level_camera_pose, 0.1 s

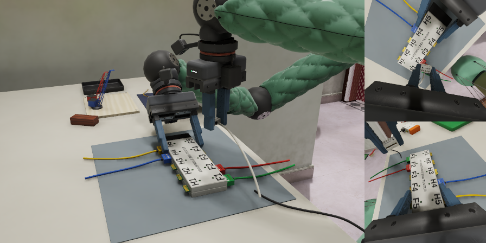R -6 336 664, 24 64 -73, -95 0 -31, 69. L 59 254 599, -1 100 -1, 76 1 65, 23. Camera 362, -1 39 92, 100 2 0
R498584416524564427405500469069 L515563400499600499576501565023

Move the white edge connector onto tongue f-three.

R498584416524564427405500469059 L520563402500600500541500591000
